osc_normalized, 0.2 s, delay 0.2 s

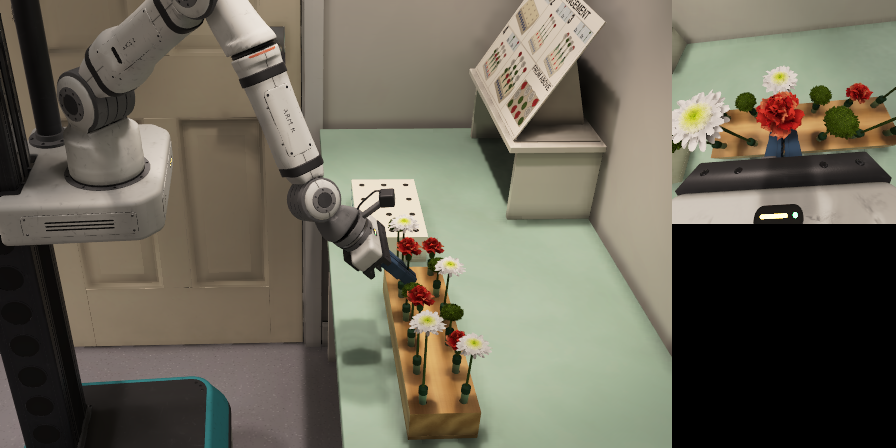R 601 -348 949, 72 -4 -69, -6 -100 0, 2. Base. Camera 346 -1439 1750, 10 84 -53, 99 -11 2

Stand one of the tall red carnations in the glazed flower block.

[0.013, -0.001, 0.119, -0.006, 0.029, 0.000, 0.99, 0.000, 0.000, 0.000]
